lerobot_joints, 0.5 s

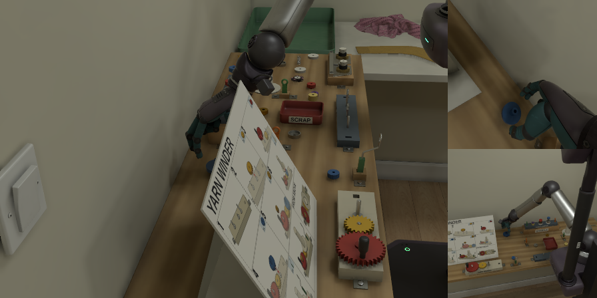R joints -22 64 18 77 94 -19 -96, 613 353 65, 0 0 -100, 94 34 0, 69, tips 15 5 124, 23 89 126, 6 89 125, -10 40 66, -21 39 60. Torso joints 811. Base. Camera 407 1445 673, 15 -86 -48, -99 -15 -3
{"j1.pos": -22.1, "j2.pos": 64.0, "j3.pos": 18.3, "j4.pos": 76.8, "j5.pos": 93.9, "j6.pos": -19.1, "j7.pos": -96.1, "grip.pos": 72, "thumb_x.pos": 15.4, "thumb_y.pos": 5.1, "thumb_z.pos": 124.0, "index_x.pos": 23.4, "index_y.pos": 88.5, "index_z.pos": 125.5, "middle_x.pos": 6.1, "middle_y.pos": 88.9, "middle_z.pos": 125.0, "ring_x.pos": -9.5, "ring_y.pos": 40.2, "ring_z.pos": 65.7, "little_x.pos": -21.5, "little_y.pos": 38.9, "little_z.pos": 59.5, "t1.pos": 810.5, "forward.pos": 0.0, "left.pos": 0.0, "turn_left.pos": 0.0}

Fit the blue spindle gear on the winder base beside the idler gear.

{"j1.pos": -22.9, "j2.pos": 65.1, "j3.pos": 17.1, "j4.pos": 76.2, "j5.pos": 92.5, "j6.pos": -18.5, "j7.pos": -94.0, "grip.pos": 71, "thumb_x.pos": 15.4, "thumb_y.pos": 5.1, "thumb_z.pos": 124.0, "index_x.pos": 23.4, "index_y.pos": 88.3, "index_z.pos": 125.6, "middle_x.pos": 6.2, "middle_y.pos": 88.9, "middle_z.pos": 124.9, "ring_x.pos": -9.5, "ring_y.pos": 39.4, "ring_z.pos": 65.9, "little_x.pos": -21.7, "little_y.pos": 39.3, "little_z.pos": 58.8, "t1.pos": 810.4, "forward.pos": -0.1, "left.pos": 0.1, "turn_left.pos": 0.0}
